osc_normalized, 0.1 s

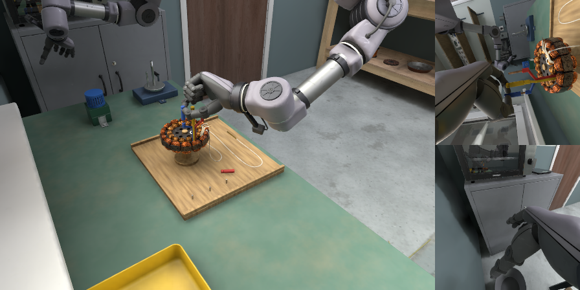R 499 -438 142, 44 -37 -82, -64 -77 0, 96, tips 15 -12 123, 26 105 124, 5 106 125, -16 106 122, -40 102 103. L 334 302 204, 85 -38 -36, 31 92 -23, 0, tips 16 -36 108, 21 -54 110, 5 -45 66, -12 -41 59, -27 -39 53. Base. Camera 614 874 556, -45 -67 -58, -83 56 0

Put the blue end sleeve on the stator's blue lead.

[0.000, 0.000, 0.000, 0.000, 0.000, 0.000, -1.00, 0.000, 0.000, 0.000, 0.000, 0.000, 0.000, 0.000, 0.000, 0.000, 0.000, 0.000, 0.000, 0.000, 0.000, 0.000, 0.000, 0.003, -0.016, 0.000, 0.000, 0.000, 1.00, 0.000, 0.000, 0.000, 0.000, 0.000, 0.000, 0.000, 0.000, 0.000, 0.000, 0.000, 0.000, 0.000, 0.000, 0.000, 0.000, 0.000, 0.000]
